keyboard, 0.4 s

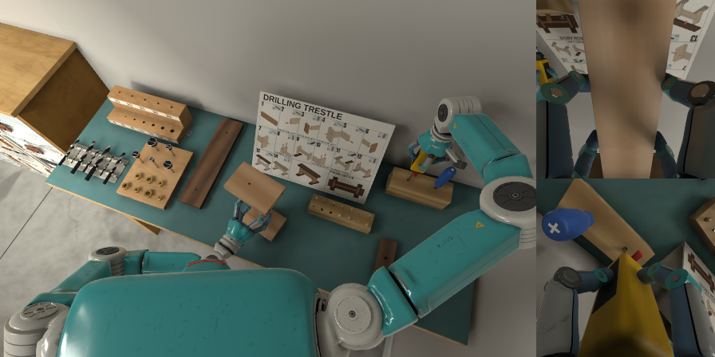R 398 816 446, 0 100 -1, -92 1 38, 34, tips 0 -25 122, 24 0 122, 0 23 122, -24 0 122. L -87 885 337, 59 0 81, -58 71 41, 79, tips 0 47 123, 45 0 122, 0 -45 122, -48 0 122. Base. Camera 1025, -6 90 44, 100 7 0

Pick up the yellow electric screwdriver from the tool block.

R> a3 r34 s2 q1 x14 L> x15
